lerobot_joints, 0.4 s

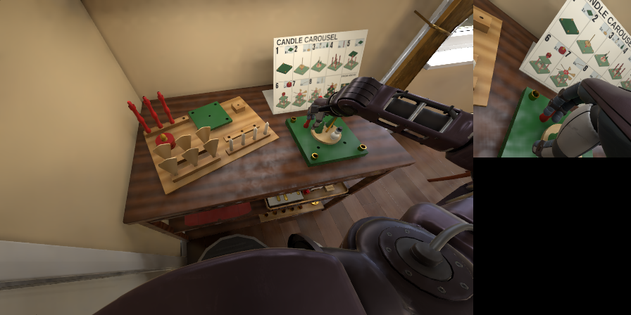R joints 67 84 -71 119 55 -65 58, 458 -359 144, 2 -1 -100, 96 -26 2, 32, tips 12 17 105, 20 61 106, 5 61 105, -8 34 55, -18 33 50. Torso joints 593. Base. Camera 119 -18 541, 53 -12 -84, -22 -98 0
{"j1.pos": 67.4, "j2.pos": 84.4, "j3.pos": -70.8, "j4.pos": 119.3, "j5.pos": 54.7, "j6.pos": -65.2, "j7.pos": 57.5, "grip.pos": 39, "thumb_x.pos": 12.4, "thumb_y.pos": 17.0, "thumb_z.pos": 104.8, "index_x.pos": 20.4, "index_y.pos": 61.4, "index_z.pos": 105.8, "middle_x.pos": 5.2, "middle_y.pos": 61.2, "middle_z.pos": 105.1, "ring_x.pos": -8.1, "ring_y.pos": 34.1, "ring_z.pos": 55.5, "little_x.pos": -17.6, "little_y.pos": 33.1, "little_z.pos": 49.9, "t1.pos": 593.2, "forward.pos": 0.0, "left.pos": 0.0, "turn_left.pos": 0.0}

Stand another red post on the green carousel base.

{"j1.pos": 67.2, "j2.pos": 84.4, "j3.pos": -70.4, "j4.pos": 119.4, "j5.pos": 54.7, "j6.pos": -65.3, "j7.pos": 57.5, "grip.pos": 39, "thumb_x.pos": 12.6, "thumb_y.pos": 17.0, "thumb_z.pos": 104.9, "index_x.pos": 20.3, "index_y.pos": 61.5, "index_z.pos": 105.8, "middle_x.pos": 5.2, "middle_y.pos": 61.3, "middle_z.pos": 105.1, "ring_x.pos": -8.1, "ring_y.pos": 34.1, "ring_z.pos": 55.5, "little_x.pos": -17.4, "little_y.pos": 33.1, "little_z.pos": 50.0, "t1.pos": 561.9, "forward.pos": 0.0, "left.pos": 0.0, "turn_left.pos": 0.0}
